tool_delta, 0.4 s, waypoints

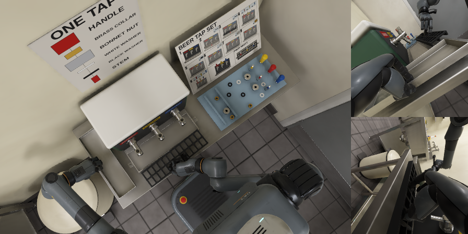R 9 1261 47, -38 79 48, -85 -10 -51, 33, tips 14 12 124, 26 79 125, 6 44 63, -13 42 57. L -335 1269 20, 30 93 21, -76 37 -53, 0, tips 16 -31 123, 23 -45 123, 6 -46 123, -13 -47 120. Base. Camera 2107, 0 98 19, 100 0 0

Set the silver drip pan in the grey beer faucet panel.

R487502483499496501485t507533493i497469491m500501500r500501499 L501493484513500500500t505470488i499517491m500508496r500502499 B500500500
